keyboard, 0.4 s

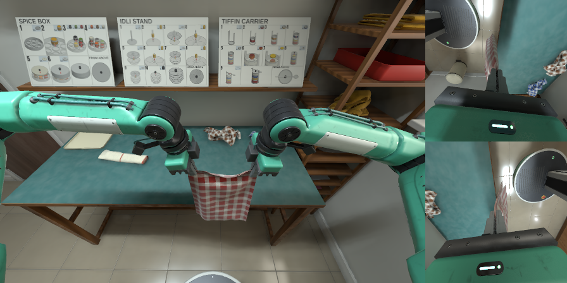R 127 384 282, -9 99 10, 4 11 -99, 3. L -61 375 283, 21 97 10, 4 -11 99, 3. Base. Head 0 42. Camera 1466, 0 67 74, 100 0 0

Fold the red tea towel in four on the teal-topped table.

R> f16 w12 L> a1 f16 w13 x3
